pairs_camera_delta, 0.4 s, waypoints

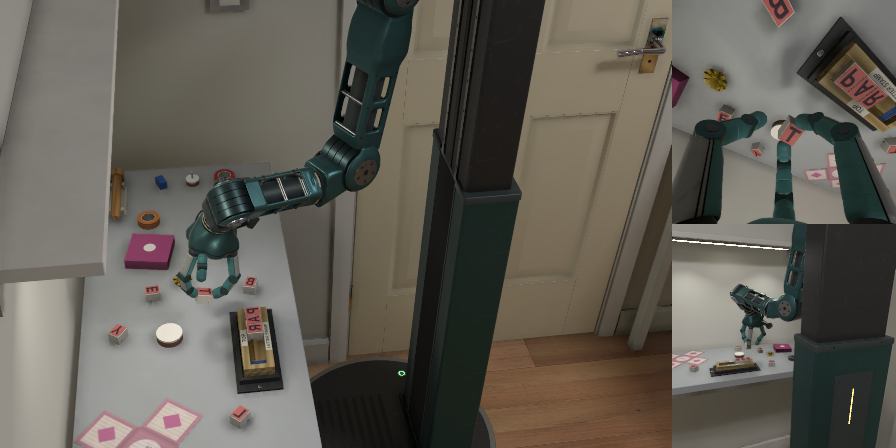R -244 115 1720, -22 82 53, 26 57 -78, 36, tips 0 -32 153, 21 12 153, -20 12 152. Base. Camera 1258, 3 -78 -62

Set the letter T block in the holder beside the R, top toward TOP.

position x=+18 y=+3 z=-17 rotation rx=-20.8 ry=+19.2 rz=+25.5 grip=-14 thumb thumb_x=+0 thumb_y=-1 thumb_z=+0 index index_x=-6 index_y=-3 index_z=-2 middle middle_x=+6 middle_y=-3 middle_z=-2 | base forward=+0 left=+0 turn_left=-0.1
